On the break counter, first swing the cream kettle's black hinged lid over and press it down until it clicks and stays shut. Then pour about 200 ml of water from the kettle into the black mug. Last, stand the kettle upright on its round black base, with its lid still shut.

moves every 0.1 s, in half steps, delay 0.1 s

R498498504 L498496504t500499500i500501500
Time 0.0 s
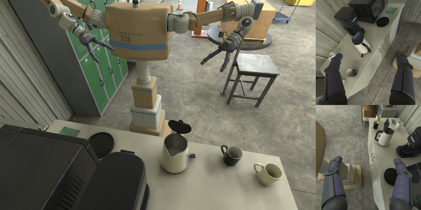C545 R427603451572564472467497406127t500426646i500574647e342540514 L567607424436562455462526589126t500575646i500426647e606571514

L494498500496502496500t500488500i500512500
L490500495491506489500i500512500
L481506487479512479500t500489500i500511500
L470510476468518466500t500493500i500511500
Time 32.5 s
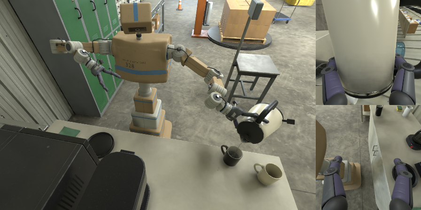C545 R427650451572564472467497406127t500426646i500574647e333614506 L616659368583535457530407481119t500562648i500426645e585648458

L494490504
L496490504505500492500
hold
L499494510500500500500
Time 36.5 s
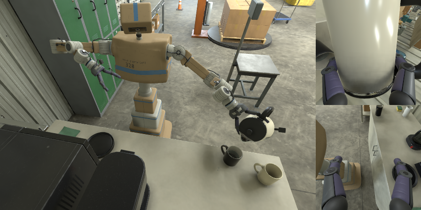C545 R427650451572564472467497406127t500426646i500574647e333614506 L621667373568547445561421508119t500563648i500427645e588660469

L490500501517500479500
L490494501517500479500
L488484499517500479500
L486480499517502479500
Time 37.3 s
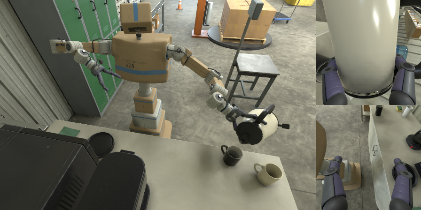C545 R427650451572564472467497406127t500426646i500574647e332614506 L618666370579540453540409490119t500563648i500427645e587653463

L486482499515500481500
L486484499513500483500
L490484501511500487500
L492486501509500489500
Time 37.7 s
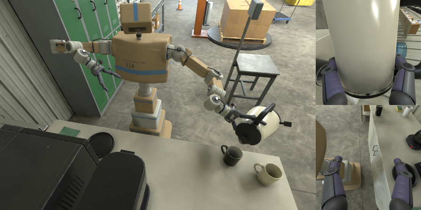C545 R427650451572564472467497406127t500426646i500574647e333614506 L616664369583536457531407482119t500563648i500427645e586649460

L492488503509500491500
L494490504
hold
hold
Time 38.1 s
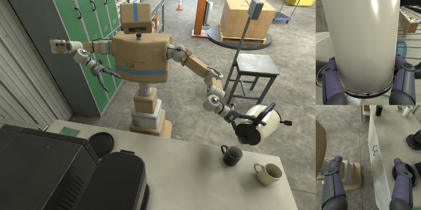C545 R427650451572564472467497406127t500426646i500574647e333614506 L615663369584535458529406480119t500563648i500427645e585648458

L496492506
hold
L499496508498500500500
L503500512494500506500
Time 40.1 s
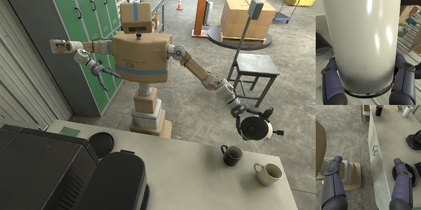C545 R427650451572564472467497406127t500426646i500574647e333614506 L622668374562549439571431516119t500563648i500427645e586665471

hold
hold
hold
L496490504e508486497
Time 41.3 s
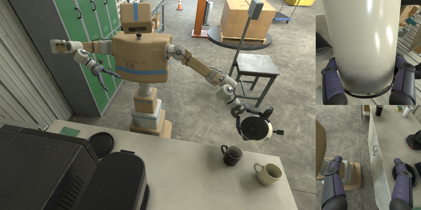C545 R427650451572564472467497406127t500426646i500574647e332614506 L622667374562549439571431516119t500563647i500427645e592656471

Le532410496
L507488517502498500500
L497488512500502504500e508482501
L497480514495502508500
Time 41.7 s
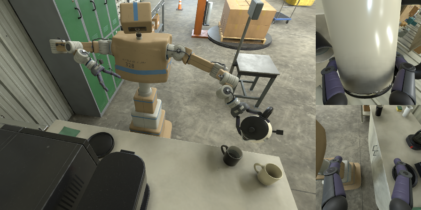C545 R427650451572564472467497406127t500426646i500574647e332613506 L622667374561550438571432516119t500563647i500428645e596645471

L497472520491502513500
R496496502 L494466526485502519500
R492496501498502498500 L494462530480502525500
R484496497498504498500 L492462532480504527500
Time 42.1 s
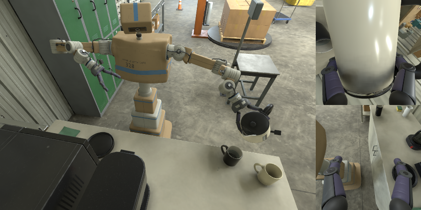C545 R427650450572564472467497406127t500426646i500574647e332614506 L621663377554550432580444522119t500563647i500428645e599641476

R474496492498508496500 L490458531478504527500
R465494486498510494500 L480458527478506529500
R455492481499514492500e486508527 L466460524480508529500
R448492474499516492500e489484537 L446464520482512527500
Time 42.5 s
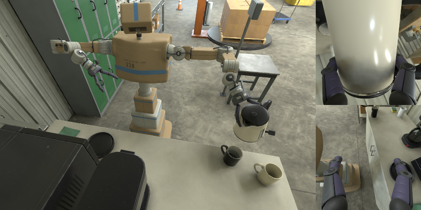C545 R421649448573561468461497408127t500426646i500574647e330616509 L618657381540549423591467526119t500563647i500428645e604624488

R440490470497518492500e493460550 L421470513484514525500
R436488470495520490500e496458552 L402480499489518519500
R432488467495522488500e497470546 L391486489493520512500t500468501i500551502
R434492467497522490500e498484532 L387490484496520506500
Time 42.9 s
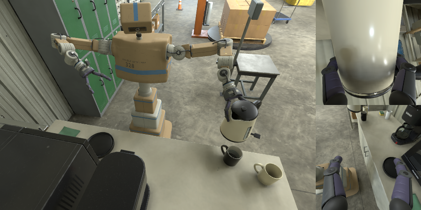C545 R409647441572555457449498414127t500426646i500574647e329610519 L601653381524546414597486519119t500564647i500429645e604615494

R434492467497520490500e496492526 L383492482498518506500
R434492469497520490500e497502520 L387494484498518506500
R434490469497522490500e495510516 L387494486498520506500
R436490472497522490500e495514512 L387494488498518504500
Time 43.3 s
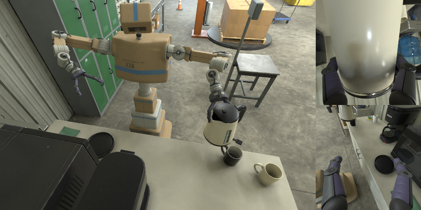C545 R396646433568548445437501422127t500426646i500574647e328609526 L577653377510545411599491507119t500565647i500429645e603632484

R438490472497520490500e493516510 L385492488498518504500
R436490470497520490500e496520506 L380494490498518504500e458542435
R436490468497520490500e496522502 L380496492498516504500e456528441
R436490468497522490500e498522502 L382498496500514504500e452528439
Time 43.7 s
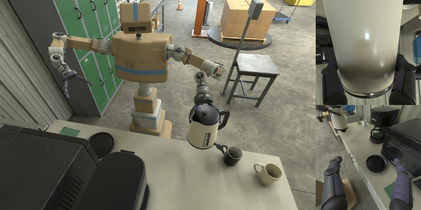C545 R383644426563542435427504432127t500426646i500574647e326613529 L553653374497543410600495494119t500565647i500429645e595645469

R436490470497522488500e500518500 L384500498500514502500e450520440
R438490470497520488500e502514498 L382502502500514502500e450510440
R444490474497518490500 L383500504500512502500e452498445
R453490479496516494500 L383504508500512502500t500467501i500549502e442500444
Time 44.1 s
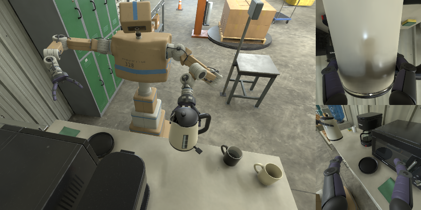C545 R370642418557536426419509443127t500426646i500574647e325616529 L529655372487542410599497485119t500565647i500429645e584648458

R463490483496512496500 L385502508500512500500e440494446
R473496488498510496500 L383508512500512498500e434488445
R482492493498506496500 L385502510500510500500e427484449
R492496497498504498500 L385506512502510500500e421496455
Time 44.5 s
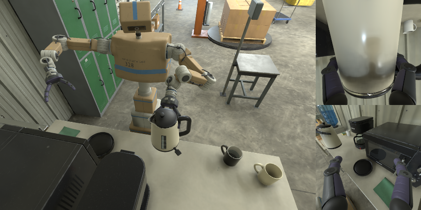C545 R363641414551533421415512449127t500426646i500574647e325617529 L505658373480541411597498477119t500565647i500429645e571646447

L387504514500510498500e417504460
L387504514500510498500e416506468
L389506514500510498500e420510474
L387506514500510500500e421512481
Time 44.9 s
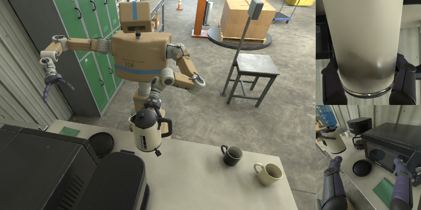C545 R362641414551532420414512450127t500426646i500574647e325617529 L481660375474542413595498470119t500565647i500429645e554646439

L389506514500510500500e427506485
L387504512500510500500e429494487
L387504512500510500500e429482489
L391506515500510500500e428478491
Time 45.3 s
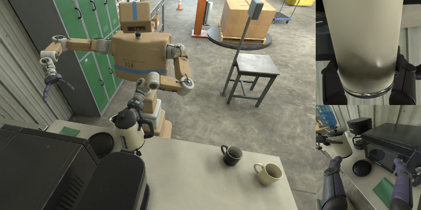C545 R362641414551532420414512450127t500426646i500574647e325617529 L453664377467542415593498463119t500565647i500429645e534647437

L391504513500512500500e424478497
L389504512500512500500e418476502
L387504512500512500500e413474510
L391506513500510500500e411476518
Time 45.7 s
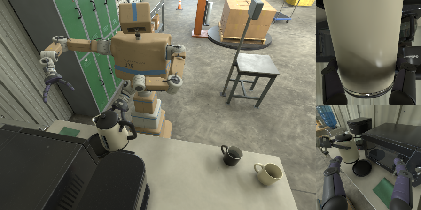C545 R362641414551532420414512450127t500426646i500574647e325618529 L432666378462542418590498457119t500565647i500429645e521643437

R504496504 L399508511500510500500e412482526
L411514510500508500500i500548502e418490530
L427520509500508500500e428496533
L447524508500506500500e444502530
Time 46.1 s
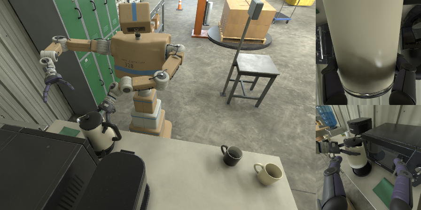C545 R362641414551532420414512450127t500426646i500574647e325618529 L411670380457542420588498452119t500565647i500429645e503640442

L470518506e462504523
L488508503e475502516
L500500502500502500500e489502507
Le494498504
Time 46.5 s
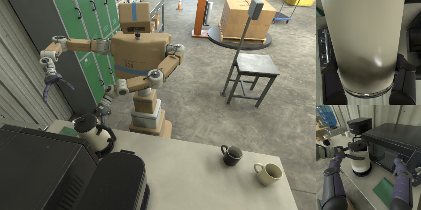C545 R362641414551532420414512450127t500426646i500574647e325618529 L405674380456542421587498451119t500565647i500429645e495641446

hold
hold
hold
hold
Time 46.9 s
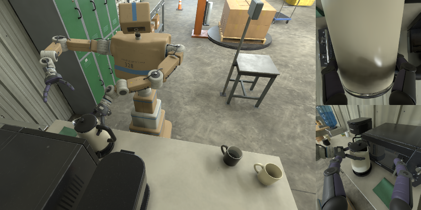C545 R362641414551532420414512450127t500426646i500574647e325618529 L405674380455542421587499450119t500565647i500429645e495641446

Lt500466501i500547503
R506494504
R506492506
R506492504
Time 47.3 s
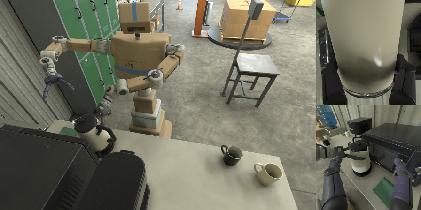C545 R362641414551532420414512450127t500426646i500574647e325618529 L405674380455542421587499450119t500565647i500429645e495641446

hold
R504496502
hold
L506496504498498500500
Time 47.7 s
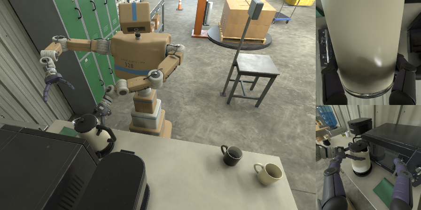C545 R362640414551532420414512450127t500426646i500574647e325618529 L405674380455542421587499450119t500565647i500429645e495641446

L508504505494496502500
L508514505492494503500
L510518503492494503500
L508518503494496502500
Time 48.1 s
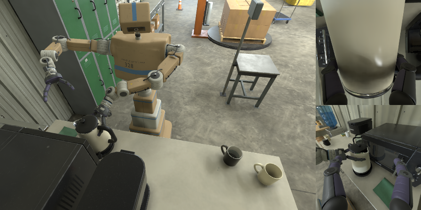C545 R362640414551532420414512450127t500426646i500574647e325618529 L405677380457539418588499453119t500565647i500429645e495643447

L508516503
L506512504i500546503
L506510504
L504510500
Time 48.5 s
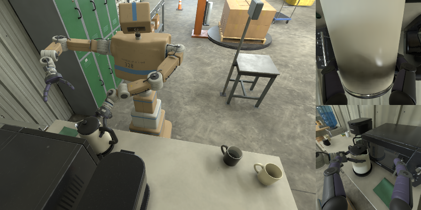C545 R362640415551532420414512450127t500426646i500574647e325618529 L406680381458537417589499455119t500565647i500429645e495645448

L502508498498502498500
hold
hold
hold
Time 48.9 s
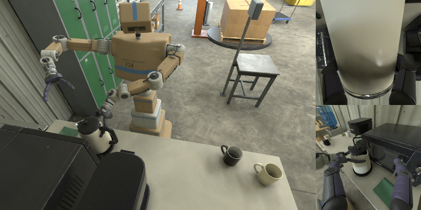C545 R362640415551532420414512450127t500426646i500574647e325618528 L406681381458536417589499455119t500565647i500429645e495645448

hold
Lt500503501i500488497
Lt500497503i500487497
Lt500492504i500487496
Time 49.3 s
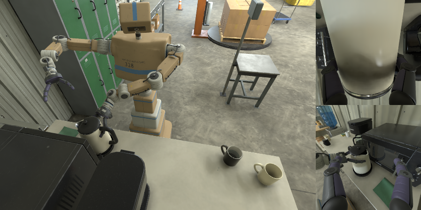C545 R362641414551532420414512450127t500426646i500574647e325618528 L406681381458536417589499455126t500566648i500422644e494646448

Lt500493503i500487494
Lt500498501i500493496
Lt500503499i500501500
Lt500510497i500503502
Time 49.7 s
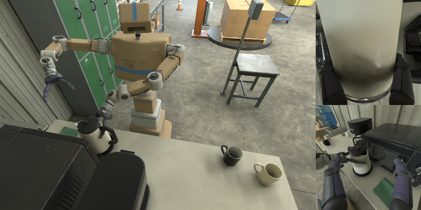C545 R362640414551532420414512450127t500426646i500574647e325618529 L406681380458536417589498455126t500564649i500411639e495646448

L502502502500502500500t500516494
L504502502t500519492
Lt500519490
L506498504500500500500t500509495
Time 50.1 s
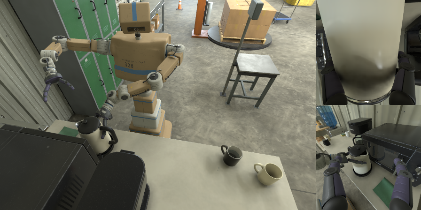C545 R362640414551532420414512450127t500426646i500574647e325618529 L405682380457536417589499454126t500582643i500413641e495646448

Lt500498501
Lt500493505
Lt500493505i500499500
hold
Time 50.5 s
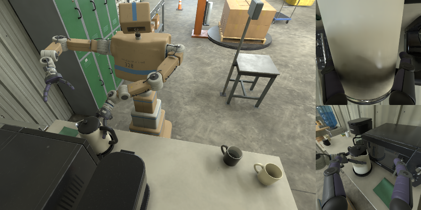C545 R362640414551532420414512450127t500426646i500574647e325618529 L406682380457536417589499454126t500583642i500413641e495646448

L506498500
L510498501t500499500i500501500
L510498501
hold
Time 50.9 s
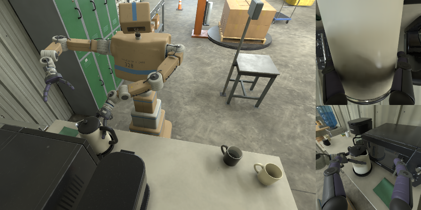C545 R362640414551532420414512450127t500426646i500574647e325618529 L406682380457536417589499454126t500580644i500411640e495646448

L506498500
hold
hold
L506496506
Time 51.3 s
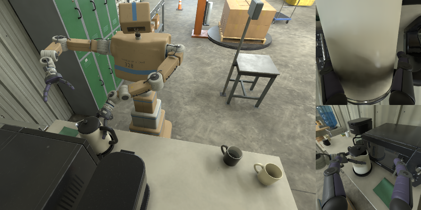C545 R362640414551532420414512450127t500426646i500574647e325618529 L406683380458536417589498454126t500580644i500411639e496646447

L509496511
L515496521
L520496533i500501501
L529496552
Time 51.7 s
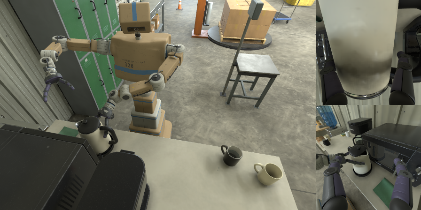C545 R362640414551532420414512450127t500426646i500574647e325618529 L408683382458536417589498454126t500580644i500412640e498646446

L537498573
L544496583
L548492585
L551482580
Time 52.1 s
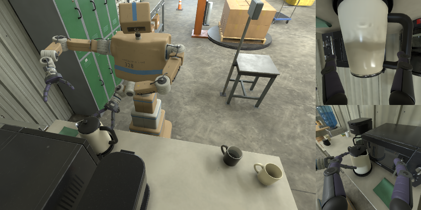C545 R362640414551532420414512450127t500426646i500574647e325618529 L416682397457536417589499454126t500580644i500412640e506649443

L555468572
L558460564
L556456558
L547460545
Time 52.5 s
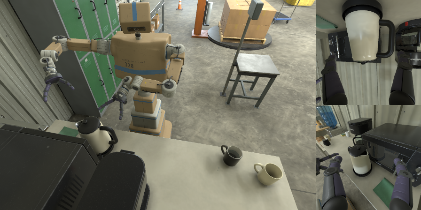C545 R362640414551532420414512450127t500426646i500574647e325618529 L427676411457536417589499454126t500580644i500412640e516655441

L534470530
L519482517e501520508
L509490509e498510504
Le496502502
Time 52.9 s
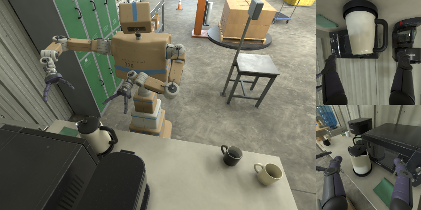C545 R362641414551532420414512450127t500426646i500574647e325618529 L432671416457536417589499454126t500580644i500412640e519662444

hold
hold
hold
hold
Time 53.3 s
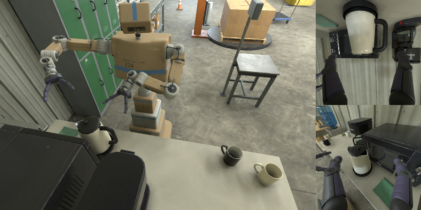C545 R362640414551532420414512450127t500426646i500574647e325618529 L432671417457536417589498454126t500580644i500412640e519663444

hold
L500498502
hold
hold
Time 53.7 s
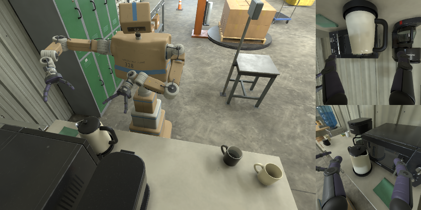C545 R362640414551532420414512450127t500426646i500574647e325618529 L432671417458536417589498454126t500580644i500412640e519663444

hold
hold
hold
hold
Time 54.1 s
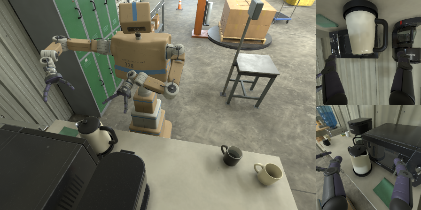C545 R362640414551532420414512450127t500426646i500574647e325618529 L432671417458536417589498454126t500580644i500412640e519662444

hold
hold
hold
hold
